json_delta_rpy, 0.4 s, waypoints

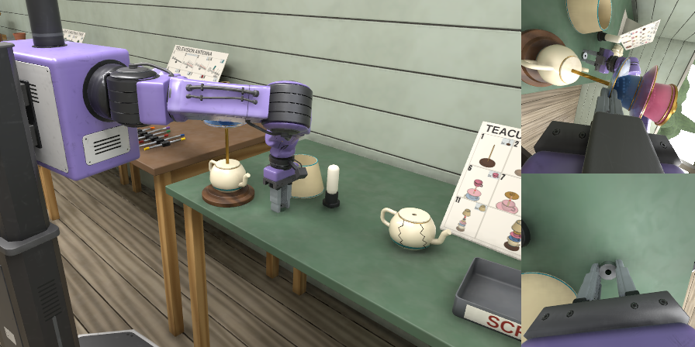R 470 -319 14, 0 0 -100, -99 16 0, 29. L 445 -88 235, 8 -91 -40, 3 -40 91, 4. Base. Camera -458 -942 594, 74 55 -40, 60 -80 0

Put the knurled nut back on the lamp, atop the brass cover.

{"right": {"position": {"x": 0.0, "y": 0.4, "z": 68.5}, "rotation": {"roll": 0.0, "pitch": -0.1, "yaw": 0.0}, "grip": 0.16}, "left": {"position": {"x": -0.6, "y": 0.1, "z": -25.6}, "rotation": {"roll": -0.6, "pitch": -0.1, "yaw": 0.1}, "grip": 0.00}, "base": {"forward": 0.1, "left": 0.0, "turn_left": 0.0}}
